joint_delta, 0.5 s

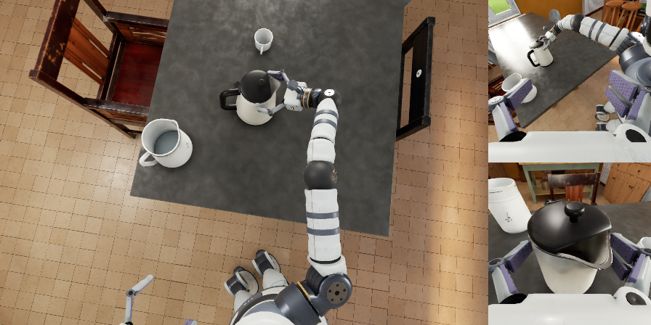R joints 125 27 -42 46 -76 80 -110, 612 -446 927, 75 53 -40, 57 -82 0, 120. L joints 134 64 123 118 140 68 -11, 258 88 1201, 17 -86 -48, -98 -12 -14, 120. Torso joints 409. Camera 310 -145 1878, 14 -10 -98, -59 -81 0

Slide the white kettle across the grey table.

R500500500500500501500484
